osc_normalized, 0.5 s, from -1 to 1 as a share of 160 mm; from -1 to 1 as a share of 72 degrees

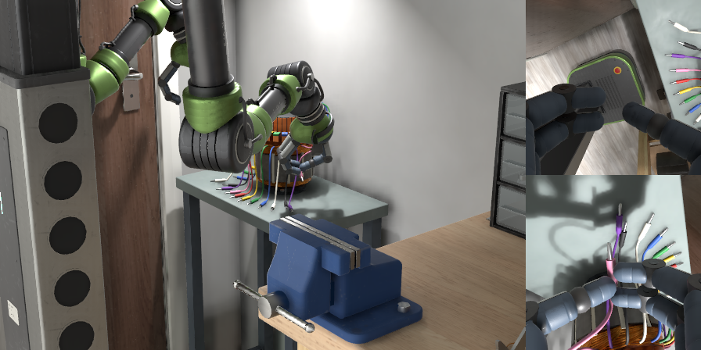R 481 46 84, 2 39 -92, -93 36 13, 0, tips 0 -7 129, 12 9 131, -12 4 131. L 333 272 209, -18 8 -98, 86 -47 -19, 13, tips 0 16 130, 12 -14 131, -12 -14 131. Base. Camera -619 -1353 672, 55 77 -32, 81 -59 -1

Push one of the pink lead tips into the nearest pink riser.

[-0.079, 0.228, 0.299, 0.302, -0.196, -0.119, 1.00, 0.000, 0.013, -0.014, 0.000, -0.012, -0.013, 0.000, -0.014, -0.007, 0.003, 0.002, -0.002, 0.000, 0.000, 0.000, 0.79, 0.000, 0.000, 0.000, 0.000, 0.000, 0.000, 0.000, 0.000, 0.000, 0.000, 0.000, 0.000]
